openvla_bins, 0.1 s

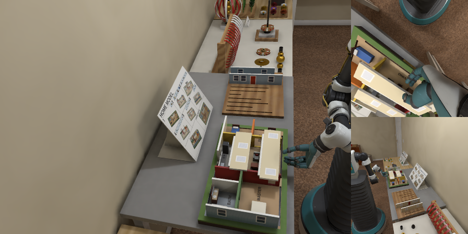R 454 159 1267, -89 13 45, 37 77 52, 26, tips 15 26 125, 24 67 125, 6 67 125, -10 40 66, -22 39 60. Base. Camera 1078, -12 -77 -62

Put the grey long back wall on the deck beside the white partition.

127 128 129 128 128 128 69 128 128 128 128 128 128 128 128 128 128 128 128 128 128 128 128 128 128
